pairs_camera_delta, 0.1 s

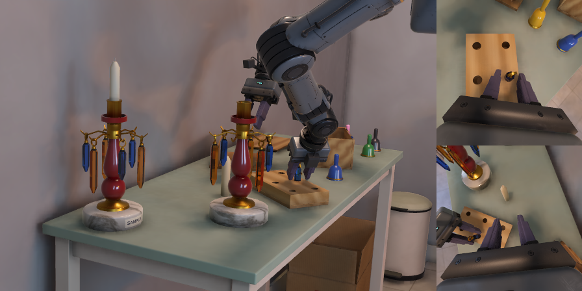R 86 -62 1883, -34 90 -29, -84 -15 52, 36. L 212 72 1843, -17 65 74, 97 -1 23, 36. Base. Camera 518, 4 -98 -22

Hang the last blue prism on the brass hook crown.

R: position x=+0 y=+0 z=+0 | L: position x=+0 y=+0 z=+0 grip=-23 | base forward=+0 left=+0 turn_left=+0.0
